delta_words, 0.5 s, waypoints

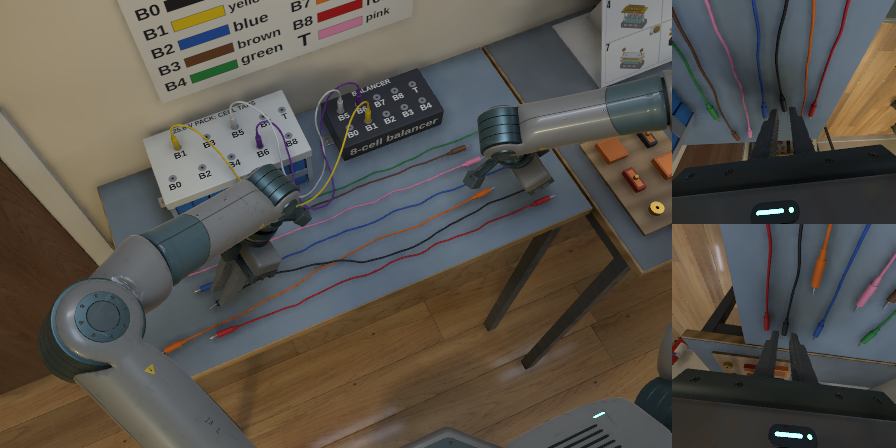R 357 1063 624, 46 86 19, -39 0 92, 19. L -228 1063 400, -42 87 -28, 55 0 -83, 19. Base. Camera 1101, -2 89 45, 100 3 0

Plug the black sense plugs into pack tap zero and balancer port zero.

R left 1 down 21 tipaway 0 L right 2 down 21 tipaway 0 B500500500
